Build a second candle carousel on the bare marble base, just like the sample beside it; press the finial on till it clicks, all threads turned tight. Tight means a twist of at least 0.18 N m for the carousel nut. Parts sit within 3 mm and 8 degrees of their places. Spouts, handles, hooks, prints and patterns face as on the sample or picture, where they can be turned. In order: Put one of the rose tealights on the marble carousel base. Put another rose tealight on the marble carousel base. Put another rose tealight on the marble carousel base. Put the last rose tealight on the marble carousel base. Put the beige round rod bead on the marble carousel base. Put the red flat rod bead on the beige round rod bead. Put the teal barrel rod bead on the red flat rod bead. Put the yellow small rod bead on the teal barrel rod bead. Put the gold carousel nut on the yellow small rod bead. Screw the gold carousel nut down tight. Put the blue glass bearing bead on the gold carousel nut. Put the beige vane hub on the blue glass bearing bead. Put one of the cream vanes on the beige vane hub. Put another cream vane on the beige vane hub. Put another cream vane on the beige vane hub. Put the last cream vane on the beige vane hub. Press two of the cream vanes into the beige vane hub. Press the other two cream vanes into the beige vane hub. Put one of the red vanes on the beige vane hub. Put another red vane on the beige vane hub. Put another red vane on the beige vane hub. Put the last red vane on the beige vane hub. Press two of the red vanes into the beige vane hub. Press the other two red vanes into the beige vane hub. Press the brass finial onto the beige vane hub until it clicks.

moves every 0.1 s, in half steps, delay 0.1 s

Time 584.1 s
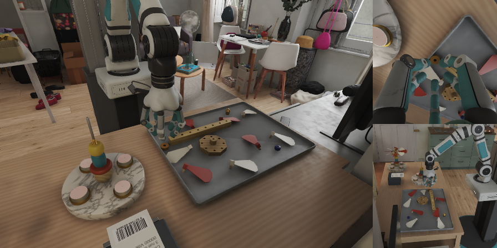C534 R485588372500600500595500532039t500473647i526491646m516522647r484522647l474492647e444467445

R499516504500478500500
hold
R498498500
hold
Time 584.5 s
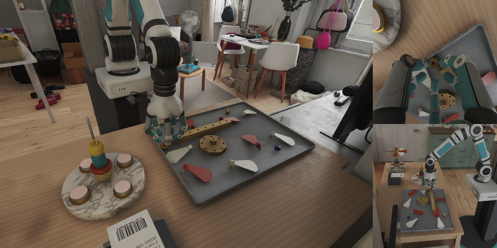C534 R485593373500600500587500549039t500473647i526491646m516522647r484522647l474492647e445468443

hold
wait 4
Rt500491500i497501501m506508500r504494500l502501500
Rm509513504
Ri497501500m510514503
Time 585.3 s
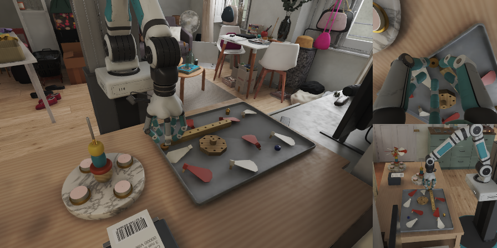C534 R485593373500600500587500549043t500468647i525492647m519525647r485520647l475492647e445468443

Rm510514502l501500500
Rm508511500r501499500
Rm508511500
Rm508511499
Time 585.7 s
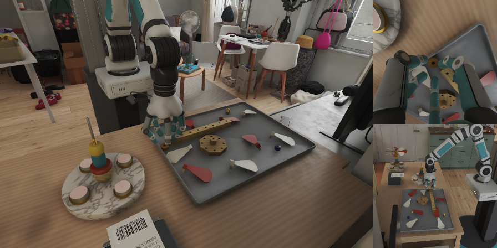C534 R485593373500600500587500549056t500464647i523492647m530541650r488516647l476492647e445468443

Rm508511498
Rm507510498
Rm506508498
hold
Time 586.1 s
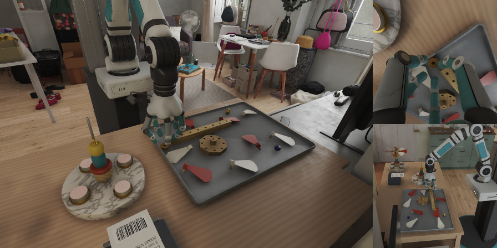C534 R485593373500600500587500549067t500464647i523492647m539554648r488516647l476492647e445468443

hold
R496514501
R496530501
R495532503
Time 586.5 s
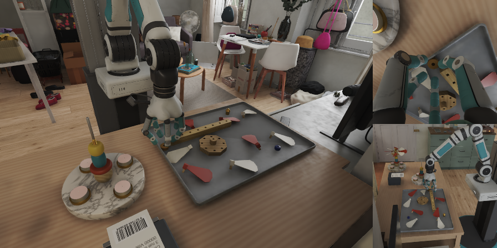C534 R485596373500600500587500549069t500464647i523492647m542557647r488516647l476492647e446469441

R497524504
R495518505
R495514505
hold
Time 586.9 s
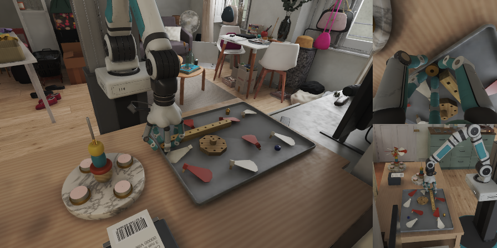C534 R485600374500600500587500549069t500464647i523492647m542557647r488516647l476492647e447470440

R498500502
hold
hold
hold
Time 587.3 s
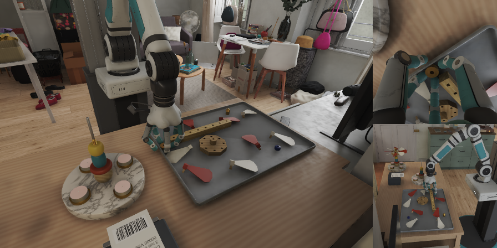C534 R485601374500600500587500549069t500464647i523492647m542557647r488516647l476492647e447470439

Ri494502500l506502500
hold
hold
Ri497501500l504501500
Ri495502499l506501499
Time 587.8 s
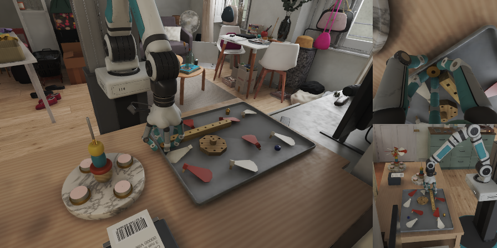C534 R485601374500600500587500549069t500464647i520494648m542557647r488516647l480494648e447470439

Ri493502498l508502498
Ri491502497l510502496
Ri490502495l510501495
Ri489501494l510500495
Ri490499495l509498495
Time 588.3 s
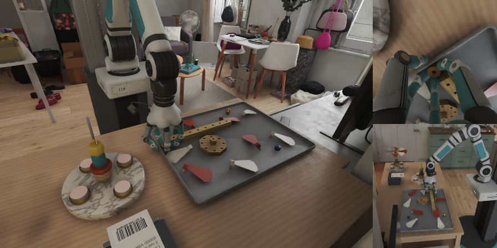C534 R485601374500600500587500549069t500464647i519495648m542557647r488516647l482495648e447470439

hold
hold
R498482502
R498464502
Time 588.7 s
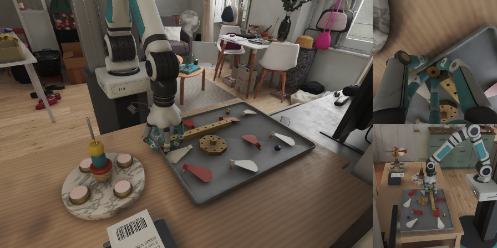C534 R485601374500600500587500549069t500464647i518494647m542557647r488516647l481493647e447470439

R498458502
R498462500
R498476500
hold
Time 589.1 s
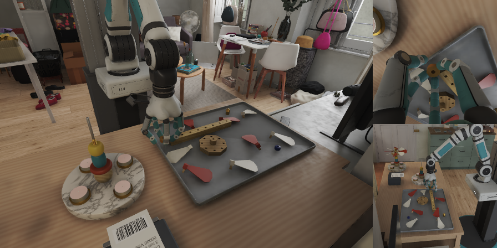C534 R485593374500600500587500549069t500464647i518494647m542557647r488516647l481493647e445467444

hold
hold
Rt500508500i498501499m489485501l503503499
Ri497502498m491488502l504504498
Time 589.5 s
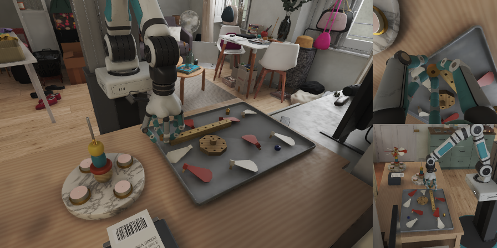C534 R485592374500600500587500549066t500466647i519494647m540554647r488516647l481494647e445467444

Ri496503497m493490502l506504497
Ri494503496m494492502l508502496
Ri493501496m493491502l510500496
Ri491499496m493490501l511498496
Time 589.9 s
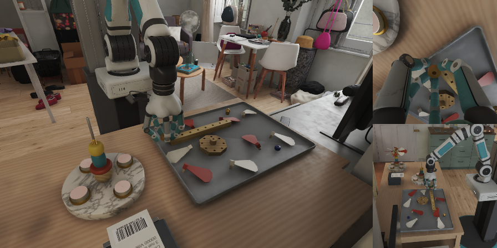C534 R485592374500600500587500549052t500472647i519496646m531543650r488516647l481497647e445467444

Ri490498496m492489500l512496495
Ri488497496m492489499l512495495
hold
hold
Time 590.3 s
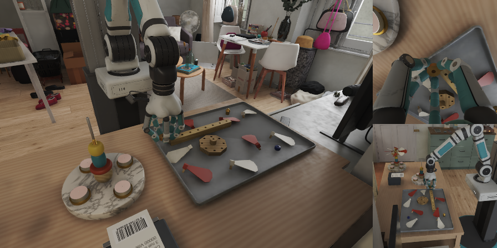C534 R485592374500600500587500549042t500472647i520492648m522530650r488516647l483492647e445467444

hold
Ri495505497m493490498r501498500l500507499
Ri493508496l499511498
Ri491509495m493490498l500512498
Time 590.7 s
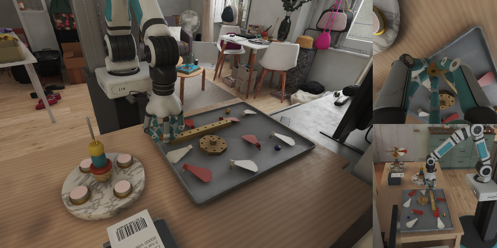C534 R485592374500600500587500549035t500472647i520494647m517523649r488516647l481494647e445467444

Ri490506494m495493498l503507496
Ri490503495r502498498l507500497
Ri491498496r504496497l511491497
hold
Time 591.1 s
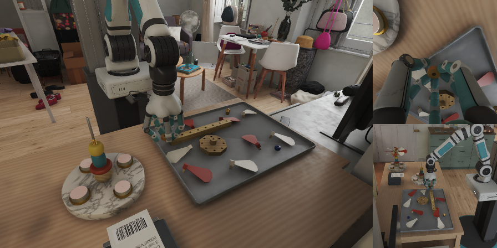C534 R485592374500600500587500549029t500472647i517498646m511515647r488516647l479501646e445467444

hold
Ri500496501r500500501l505498499
Ri500495501r498502502l507501498
Ri500494501r498501501l509503496
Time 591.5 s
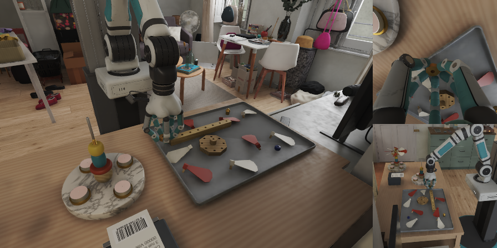C534 R485592374500600500587500549027t500472647i519494647m511515647r490514646l480492648e445467444

Ri497496499l510504495
Rt500503499i496503498m499499500r501498499l501501499
R498488500500496500500t500506500
R496472499500494500500t500509500m499499500
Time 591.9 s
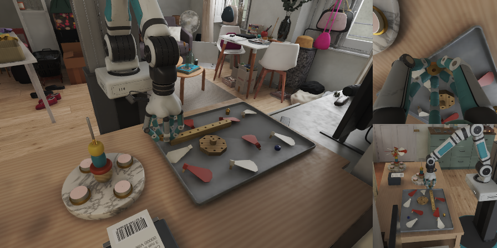C534 R485592374500600500587500549026t500473647i521491649m511514647r489514647l483495647e445467444

R491454492498486500500t500501499i494502497m499498499r502498499l504500498
R482440485500476500500t500503497i488502494m495492495r505494496l511503494
R470426473500470500500t500507495i483503491m491487491r508490493l517505491
R461420465500466500500t500509495i482504490m491487491r508490492l518505490
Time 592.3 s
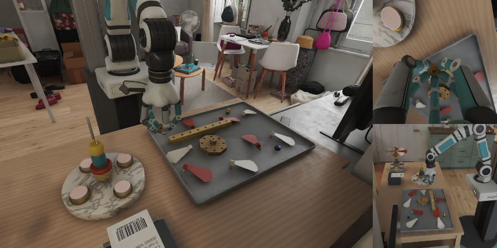C534 R481579370500600500577500563020t500476646i519493647m509513646r491511645l483496646e441465449

R458420460500462500500m492489493r507491494
R456422458500462500500t500507497i481504490m494493495r503495497l518502490
R455422456500464500500
R453424456500464500500i481503490l517501491
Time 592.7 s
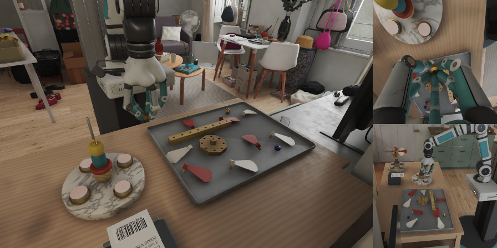C534 R473564362500600500559500581015t500478645i519494647m507510644r493509643l483497646e438464450

R451428453500462500500i482502491m495492495l517500491
R449430451500462500500
R446438448500464502500
R442448446500464502500i481502489m495493495l518500490
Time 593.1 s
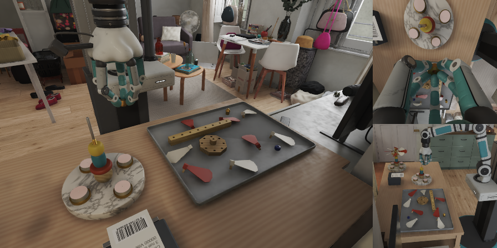C534 R461547350500600500531500595015t500477645i519494647m507510644r493509643l483497646e435465447

R443470444500466500500
R448492449500470500500i481502490r502495498
R462514463500474500500
R475526478498480500500
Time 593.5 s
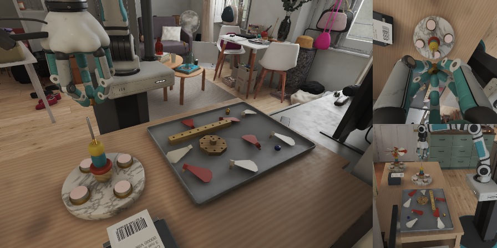C534 R451544339500600501510499600015t500477645i519494647m507510644r493509644l483497646e434468440

R487518492
R496506499t500508496i481501490m496494496r502496498l518499490
R500498502500500502500
hold
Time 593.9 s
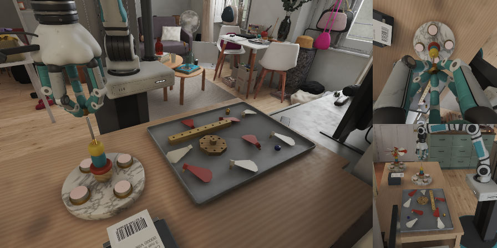C534 R449547337500600500503500600015t500478645i519494647m507510644r493509644l483496646e434469437

R500498502
Rt500508496i480500490r501497498l519499489
hold
Rm497495497r501497499
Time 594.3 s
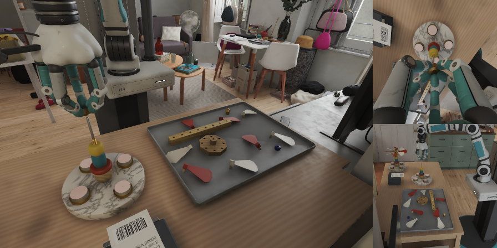C534 R449547337500600500503500600015t500478645i519493647m507510644r493509644l483496646e434469437

R500498502
hold
hold
hold
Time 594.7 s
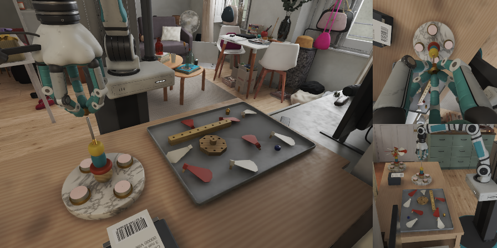C534 R449547337500600500503500600015t500478645i519493647m508510645r494509644l483496646e434469437

R500498502509504497500
R500502500515506494500r500498499l520499489
R498504498511504496500
R498500502504502499500
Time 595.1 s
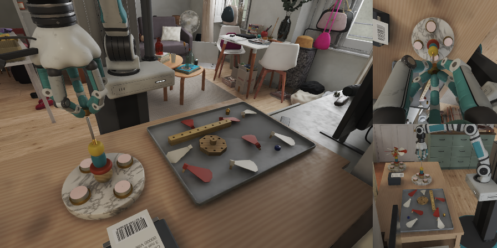C534 R449548337502600507506493600015t500478645i519493647m508510645r494509644l483496646e434470433

hold
hold
hold
R500498500498514502500i480501489m498495497r499497499
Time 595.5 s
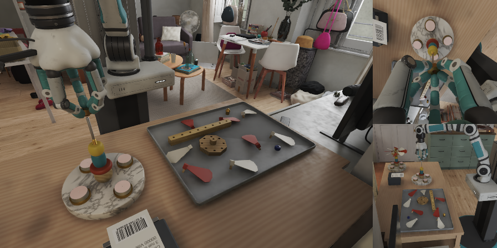C534 R449548337502600508507492599015t500478645i519493647m508510645r493509644l483496646e434471433

R500496502498528502500
R502496502496538501500
R502496502496546501500
R502496500498552502500
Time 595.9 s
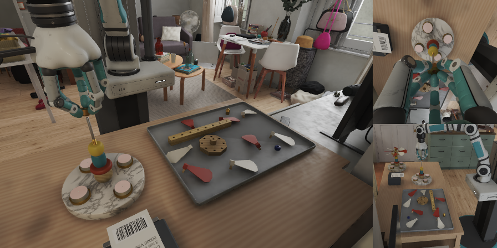C534 R449547337503600505529495595015t500478645i519493647m508510645r493509644l483496646e434470434

R502496498500558500500
R500496498503562496500
R498496498505564495500r498498500
R496496497508564491500
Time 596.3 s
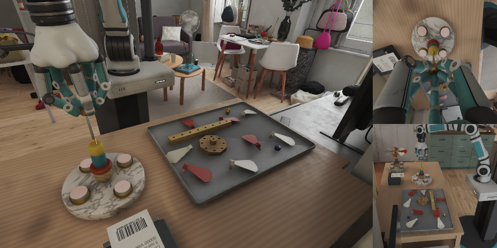C534 R450547337506600504568493573015t500478645i519493647m508510645r493509644l483496646e433470434

R496498497509560485500
R494500499509554481500
R494498501507548481500
R494498501505540483500
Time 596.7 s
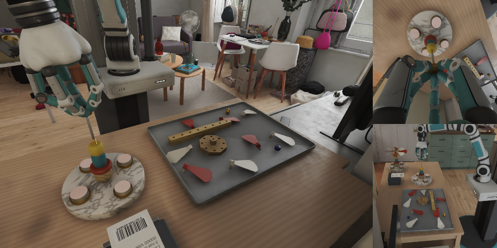C534 R450547336519598506591480536015t500478645i519493647m508510645r493509644l483496646e431471433

R494498501502530486500
R498498502499514492500
hold
R500498502500500500500
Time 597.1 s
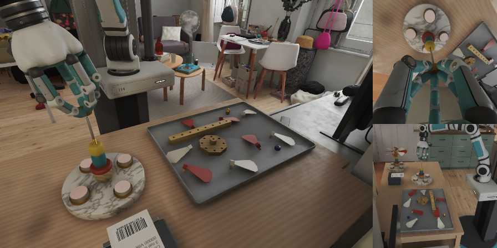C534 R449547336528596503594472519015t500478645i519493647m508510645r493509644l483496646e429470434

hold
hold
R498500502500500500500i479501489m498496498r499498500
R498504502
R500508502
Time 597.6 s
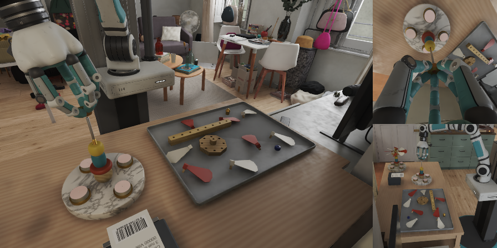C534 R449547336528596503594472519015t500478645i519493647m508510645r493509644l483496646e429470434

R500508502
R500508502
R498508502
R498510502
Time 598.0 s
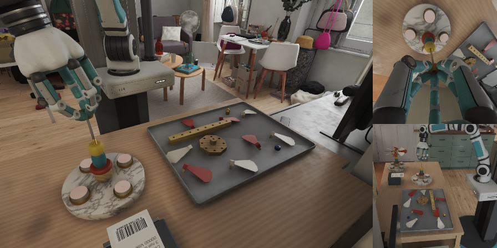C534 R449549336528596503594472519015t500478644i519493647m508510645r493509644l483496646e429470434

R498506502
R498502502
hold
hold
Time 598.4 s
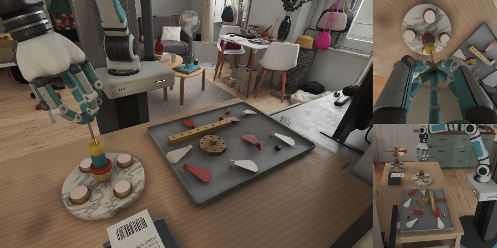C534 R449551336528596503594472519015t500478644i519493647m508510645r493509644l483496646e429470434

R498520502
R498542502
R498550500
R498544502
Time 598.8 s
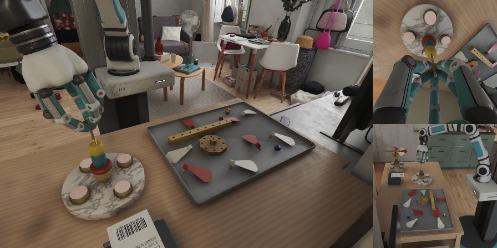C534 R449557336528596503594472519015t500478644i519493647m508510645r493509644l483496646e429471433

R498530502
R498518502
R498514502
R498514502r500498499
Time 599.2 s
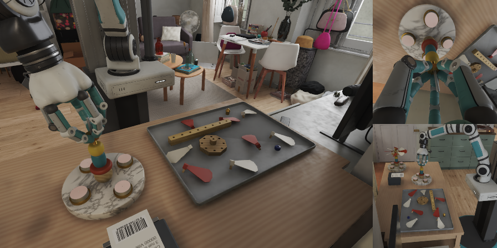C534 R449563336528596503594472519015t500478644i519494647m508510645r493509644l483497646e429472431

R498516502
hold
Rt500506498i483505490m493491493r506492494l515502492
hold
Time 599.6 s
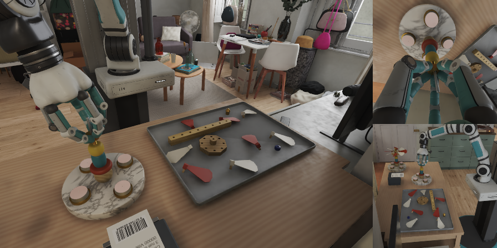C534 R449563336529596503594471519015t500479644i519494647m508511645r492509644l483497646e429472431

Rt500504498i487503493m495493495r505494495l512501494
R500506502t500501499i495500498m499497498r502498498l504500498
R500498502t500499500i500498500m500499500r500499500l500499500
R500496502t500499500i501498500m501500500r499500500l500499500
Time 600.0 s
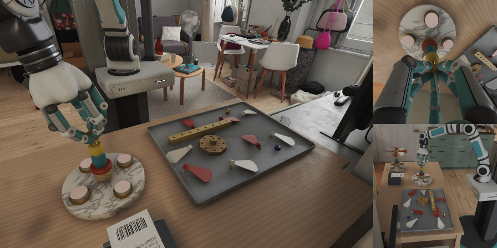C534 R449563336528596503594472519016t500478644i520495647m507512644r492510644l482498646e429472431

R500496502500498500500t500499500m501501500r499501500l500499500
R500498502499486506500t500499500i500499500l500499500
R500500502498470512500t500497500i502499500m502503500r498503500l498498499
R500502502495448519500t500494501i506498500m506507501r495508501l493496500
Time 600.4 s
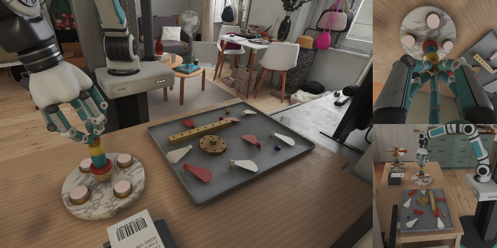C534 R449563336524597505592476529020t500476644i521494647m509513644r491511644l481497646e430472430

R500504502490430523500t500494502i506498500m507510502r493511502l492495500
R502502502486416520500m506508502
R501500504487408518500m504505501r496506501
R499500504488410512500t500500501r498503501
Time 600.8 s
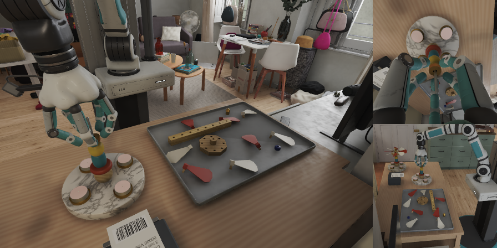C534 R449564336504600505560494580039t500471646i527492647m516522646r484521646l474492646e434472430

R500500502489414506500t500501500
R500498502493428503500t500501500
R499498504498446502500
R500498502498470500500
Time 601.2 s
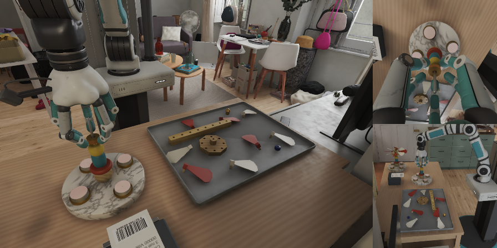C534 R449564336500600501514499599041t500471646i527492647m517523646r483523646l473492646e434471432

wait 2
R498498502500500500500
hold
Rt500501500i497501499m499499500r501499500l501500500
R500504502t500504500i496501499m497497500r503497500l504501500
R500508502
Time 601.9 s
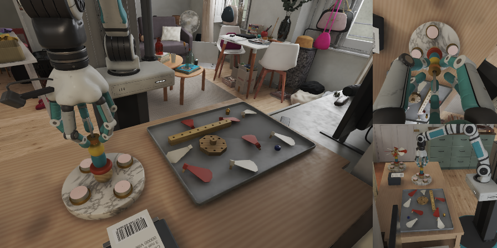C534 R449564336500600500505500600040t500472646i527492647m516523646r484522646l473492646e434471432

R500510502t500501500i497500499m499498499r501498499l502500499
R498508502t500504498i492502497m496494497r504494497l507502497
R498506502t500499500i501500500m501500500r499500500l500499500
Rt500503499i497501499m498497499r502497499l504501499
